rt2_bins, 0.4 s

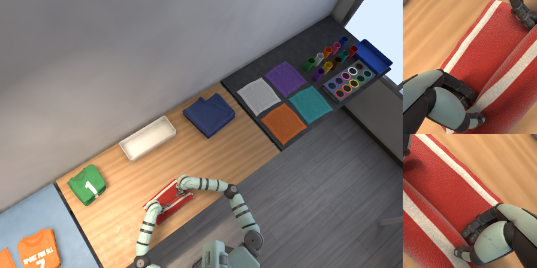R 632 -88 817, -54 7 -84, 84 7 -54, 16, tips 13 25 104, 18 53 106, 3 55 105. L 621 76 819, -53 -4 -85, -84 12 52, 17, tips 12 -24 105, 19 -54 106, 3 -53 105. Base. Camera 329 121 2662, 28 -28 -92, -62 -79 5

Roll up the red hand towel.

0 134 128 130 131 72 121 158 128 128 128 128 128 127 128 129 128 134 128 130 123 74 135 158 128 128 128 127 128 127 128 126 128 128 128 128
